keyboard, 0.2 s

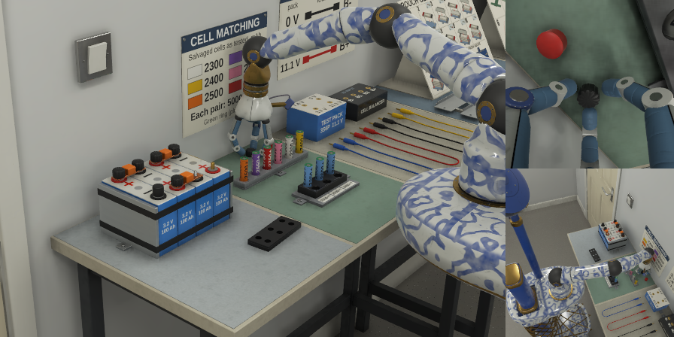R 14 836 1890, -4 100 3, -20 3 -98, 31, tips 0 -24 146, 20 12 146, -20 12 146. Base. Camera 853, 1 43 91, 100 -2 0

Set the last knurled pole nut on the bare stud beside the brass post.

> x1 thumb 0 2 1 index -3 -1 0 middle 3 -1 0
